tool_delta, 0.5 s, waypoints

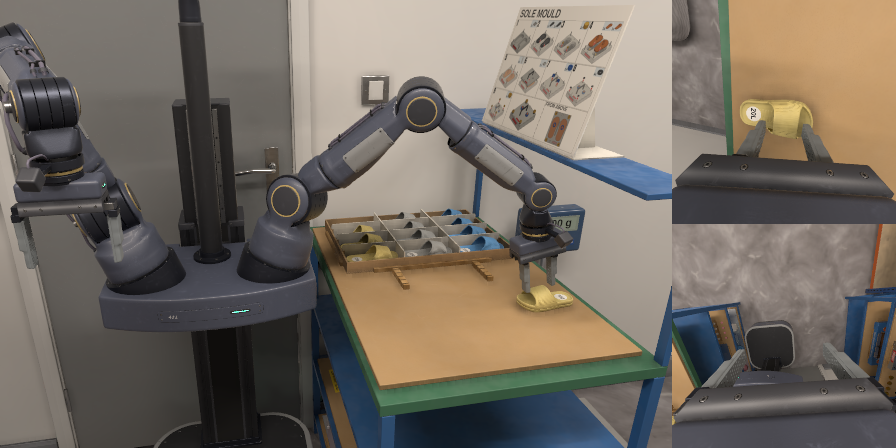R -389 336 735, 0 100 0, -98 0 -18, 110. L 458 572 1099, 17 99 3, -96 17 -23, 51. Base. Camera 642, 0 36 93, 100 0 0

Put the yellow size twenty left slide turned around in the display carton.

R500500500500500500500 L501504525480500500478 B500500500
